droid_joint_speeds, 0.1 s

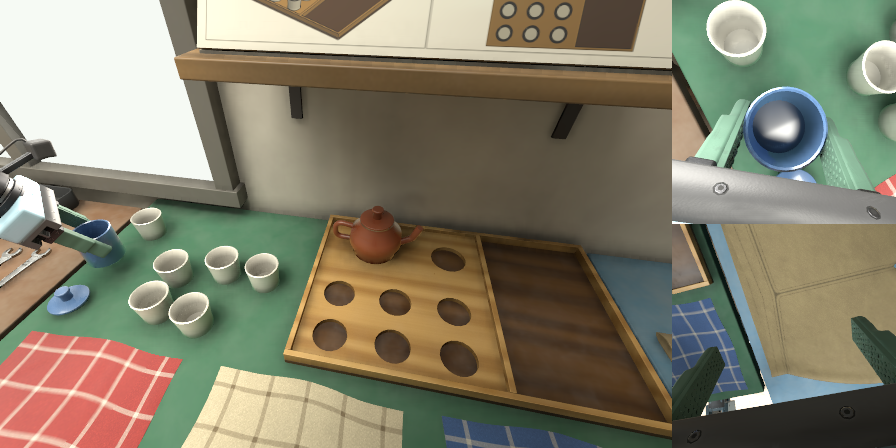R joints 44 117 5 107 120 -97 17, 383 -484 1026, 0 0 -100, 0 -100 0, 110. L joints 113 87 -78 99 104 -64 -30, 520 484 856, 40 -31 -86, -62 -78 -1, 57. Torso joints 295. Base. Head 12 40. Camera 231 17 1205, 75 15 -64, 20 -98 0

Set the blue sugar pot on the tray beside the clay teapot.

[-0.01, 0.00, 0.00, 0.00, 0.00, 0.00, 0.00, 0.00, 0.04, -0.12, 0.14, 0.45, -0.25, -0.06, 0.65, 0.51, 0.000, 0.000, 0.000, 0.00, 0.00, 0.00]
